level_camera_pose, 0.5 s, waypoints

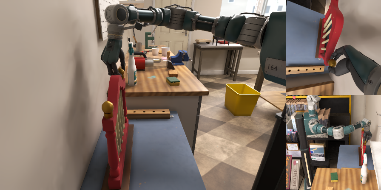R -99 204 705, 17 88 45, -44 47 -76, 25, tips 15 27 125, 24 66 126, 6 67 126, -10 43 55, -22 42 51. Base. Camera 1295, -1 41 91, 100 1 0
R475551426517588545456547424025t500500500i500500500m500500500r500500500l500500500 B500500500

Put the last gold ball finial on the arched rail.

R475551427547588501412547513010t502516496i499491497m500494499
